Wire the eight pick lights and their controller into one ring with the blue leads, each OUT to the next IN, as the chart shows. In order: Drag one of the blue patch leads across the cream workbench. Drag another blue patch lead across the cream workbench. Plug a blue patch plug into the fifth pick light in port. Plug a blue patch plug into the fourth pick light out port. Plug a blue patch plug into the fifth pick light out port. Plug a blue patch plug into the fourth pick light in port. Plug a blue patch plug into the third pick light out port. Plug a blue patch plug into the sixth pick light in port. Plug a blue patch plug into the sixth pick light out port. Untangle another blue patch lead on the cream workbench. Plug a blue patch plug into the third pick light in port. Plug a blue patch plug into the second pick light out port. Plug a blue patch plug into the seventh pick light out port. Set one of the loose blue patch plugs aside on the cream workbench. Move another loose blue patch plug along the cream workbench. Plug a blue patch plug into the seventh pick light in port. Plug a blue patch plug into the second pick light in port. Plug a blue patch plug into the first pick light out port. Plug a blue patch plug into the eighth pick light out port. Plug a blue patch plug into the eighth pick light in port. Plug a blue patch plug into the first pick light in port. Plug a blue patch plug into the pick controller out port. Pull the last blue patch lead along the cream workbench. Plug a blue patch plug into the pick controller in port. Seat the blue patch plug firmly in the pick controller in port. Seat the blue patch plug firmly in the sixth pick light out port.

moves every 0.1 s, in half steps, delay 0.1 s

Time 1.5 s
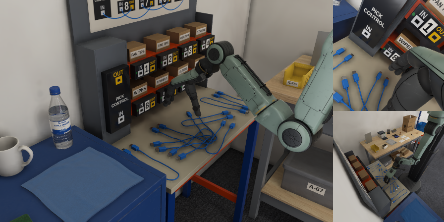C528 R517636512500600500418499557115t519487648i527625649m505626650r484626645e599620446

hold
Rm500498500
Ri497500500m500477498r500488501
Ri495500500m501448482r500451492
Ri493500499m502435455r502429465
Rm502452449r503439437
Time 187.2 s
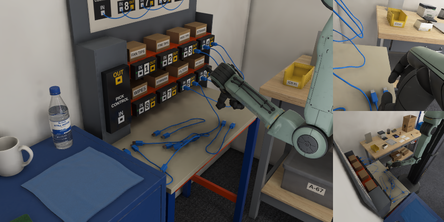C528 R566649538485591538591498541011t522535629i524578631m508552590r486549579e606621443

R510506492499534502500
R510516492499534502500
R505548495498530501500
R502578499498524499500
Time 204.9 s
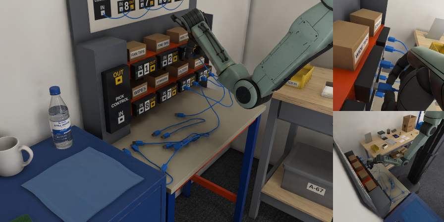C528 R530613585474591532573497568002t518540628i525569631m508554576r486552567e572606485

Rt504516493i503484490
Rt504517492i504482489
R498500501t504519491i502481488
hold
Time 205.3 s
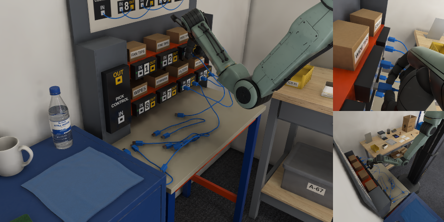C528 R530613585473591532573497568002t518540628i525569631m508554576r486552567e572606485

Rt504517492i503482489
Rt504518490i502480487
hold
R493500504
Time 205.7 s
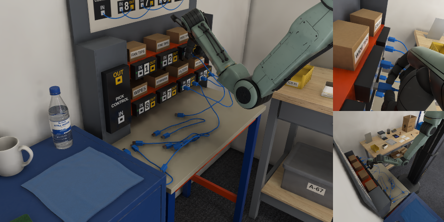C528 R530613585474591532573497568002t519541628i526570631m508554576r486552567e572606485

R488500507499498504500
R485500510
R482498512498496506500
R478498513498496506500
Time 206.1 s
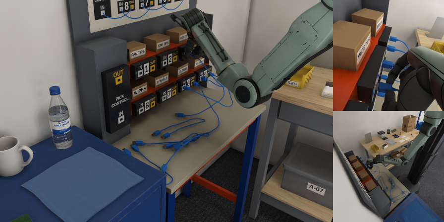C528 R528613586471590532573499569001t517541627i526570631m508554576r486552567e572606486

R478500513498496506500
R479502511t508517492i502480487
hold
hold
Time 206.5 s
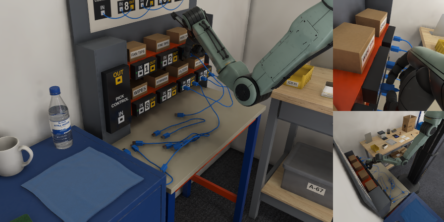C528 R527613587468590530572502570001t515542627i526570631m508554576r486552567e572605487

hold
R491500502t508516493i502482489
R494500498t504507497i501491495
Rt499500500i499500500
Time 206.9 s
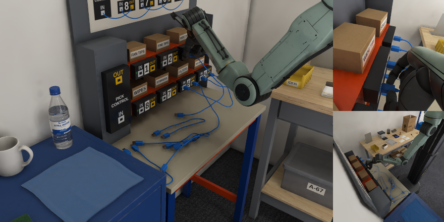C528 R527613587468590530571502570001t516542627i527570632m508554576r486552567e572605486

R496496499t499499500i499501500
R502480494
R507460487t500499500i500500499
R503456464t500498499i500501499
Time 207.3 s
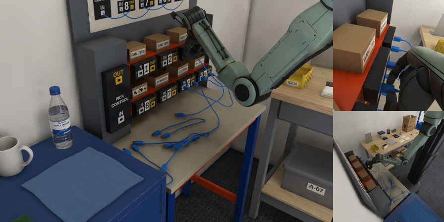C528 R527610586467590530571502570003t515540628i526571632m508554576r486552567e571605487

R494468438500498500500t503494500i499507499m500499505r500498504
R483496423500494500500t505494501i499507500m500499507r500497507
R480524420500490500500t505496502i498505500m500500507r500497508
R486560443502482501500t504499501m499500507r500498508
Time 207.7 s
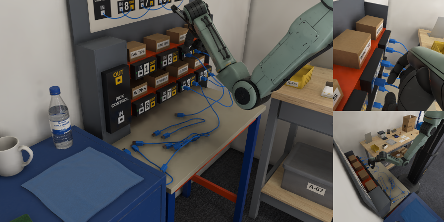C528 R525606572466589530569502572011t519535628i525578631m508553581r486550572e572609479

R498588467501472502500m499500506
R504600476501468504500m500499506
R506600477503468505500t501500500m500500502r500500502
R505600474503468503500m500500502r500500501
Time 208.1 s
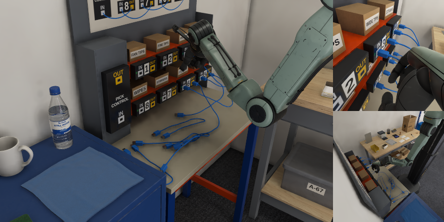C528 R523624564460588524553501585011t522535628i523578631m508552588r486548579e586617465

R503600474503468505500
R504600478503470505500
R505602483503474503500
R505602489503484503500
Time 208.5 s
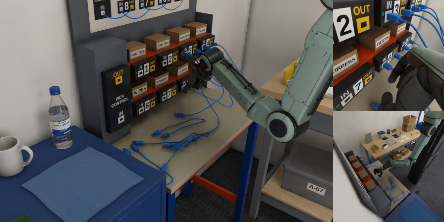C528 R524646559453587515531500595011t522535628i523578631m508553589r486548580e597620454

R502598494501494502500
R501580496499498502500
R501558498
R502530501i500500499
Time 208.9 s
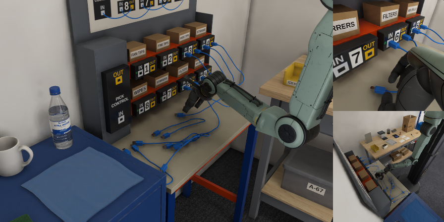C528 R524665557452587513526500597011t522535628i523578631m508553589r486548580e600621452

R502510501
hold
hold
R492512516500496500500
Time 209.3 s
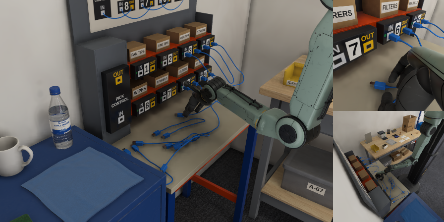C528 R524667557451586513526500597011t522535628i523578630m508553589r486548580e600621451

R482524530500490500500
R481532534500490500500
R485536527500492500500
R492532514
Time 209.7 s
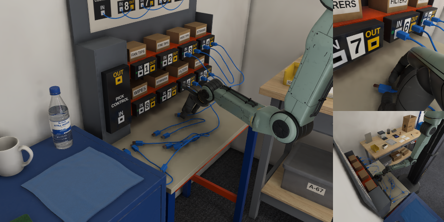C528 R520674564451587509519500598011t522535628i523578630m508553589r486548580e596620458

R497526503
R501514498
hold
hold
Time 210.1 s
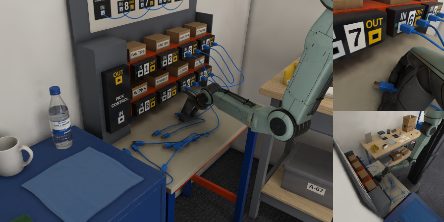C528 R520677564450586510519500598011t523535628i523578630m508553590r486548580e595620459

Ri500500501
Rt500501501i500499501
R498504499t499504501i500496501
Ri500495500
R498506499i500495500
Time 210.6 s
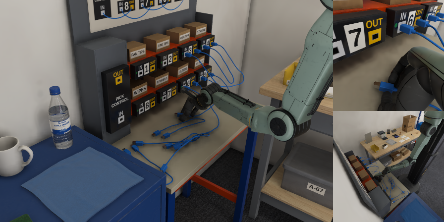C528 R520677564450586510519500598008t523537629i524576631m508553589r486548580e595620459

Rt500502500i501495500
Ri501495500
R500502500i501495500
R501480498t499499500i500499500
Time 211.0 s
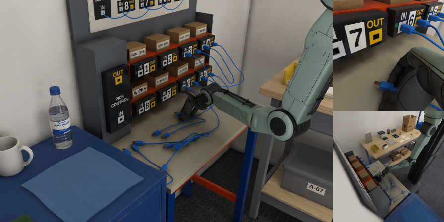C528 R519677564451586510519500598003t523539629i525571631m508553589r486548580e595620459

R503456497501504498500t500506497i501493496m500500498r500500499
R503446495499516496500t501513494i502487493m500500496r500500496
R504450493499528496500t502516492i503484491
R503450495504530491500t502517492i504483491m500500496r500500496
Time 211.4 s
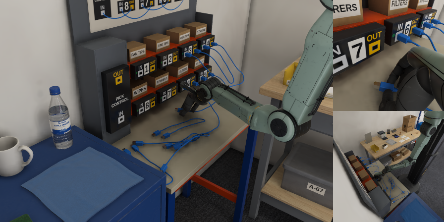C528 R520668564453587513527500596001t523540628i524568630m508553587r486548577e595620458

R505452495512528487500t502519491i504482489m500500496r500500497
R508454494521520485500m500500496r500500497
R510458492527510484500t502519490m500500496r500501497
R511460490531506483500m500500496r500501497
